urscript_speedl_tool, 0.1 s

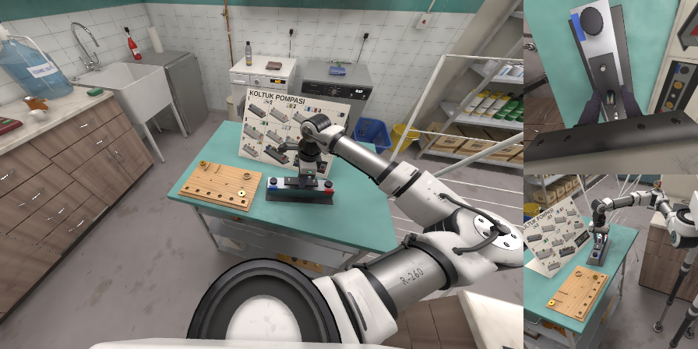R 148 501 412, 0 100 0, 7 0 100, 36. Camera 1462, 0 75 66, 100 0 0

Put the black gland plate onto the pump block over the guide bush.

speedl(in_tool([0.000, 0.001, 0.025, 0.00, 0.00, 0.00]), a=5)
rq_move(255)
